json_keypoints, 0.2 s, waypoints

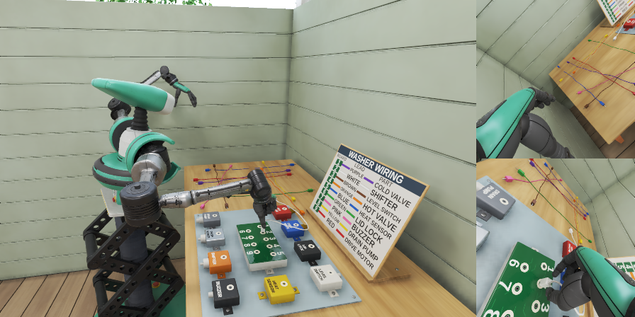R 335 -513 80, 15 -10 -98, 59 81 0, 11, tips 15 29 124, 15 65 125, 6 44 75, -10 40 66, -21 39 59. L 414 388 380, 0 0 -100, -85 52 0, 96, tips 15 12 123, 21 -106 124, 4 -106 125, -13 -107 122, -28 -104 102. Base. Camera -182 -1181 594, 50 81 -32, 85 -53 0
{"right": {"points": [317.3, -500.3, 197.8, 326.1, -525.2, 79.7, 344.1, -500.3, 79.8], "thumb": [14.7, 28.7, 124.1], "index": [15.1, 65.0, 125.3], "middle": [6.4, 43.9, 74.9], "ring": [-9.7, 40.1, 65.8], "little": [-21.2, 39.4, 59.5]}, "left": {"points": [414.1, 388.1, 500.1, 364.4, 418.3, 380.2, 463.5, 357.9, 380.1], "thumb": [15.0, 12.0, 123.1], "index": [21.1, -105.7, 124.2], "middle": [4.0, -106.2, 125.3], "ring": [-12.5, -106.9, 121.5], "little": [-28.1, -104.4, 102.2]}, "base": [0.0, 0.0, 0.000]}

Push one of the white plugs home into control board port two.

{"right": {"points": [316.5, -498.7, 199.1, 325.0, -523.9, 81.0, 343.4, -498.5, 81.0], "thumb": [14.8, 28.0, 124.2], "index": [14.8, 65.0, 125.5], "middle": [6.4, 43.8, 74.9], "ring": [-9.8, 40.2, 65.4], "little": [-21.0, 39.4, 59.6]}, "left": {"points": [413.6, 387.0, 499.2, 363.7, 417.6, 379.5, 463.0, 357.7, 379.0]}, "base": [-0.1, 0.1, 0.000]}
